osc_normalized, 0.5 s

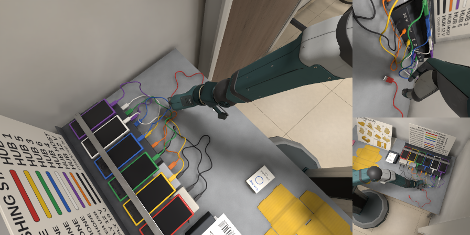R 652 338 78, 54 -22 -81, 36 93 -1, 13, tips 15 27 124, 16 66 125, 6 43 74. Base. Camera 418 501 719, 27 -16 -95, -64 -77 -5

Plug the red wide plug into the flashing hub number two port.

[0.031, 0.021, -0.092, 0.000, 0.000, 0.000, 0.72, 0.000, 0.000, 0.000, 0.000, 0.000, 0.000, 0.000, 0.000, 0.000, 0.000, 0.000, 0.000]
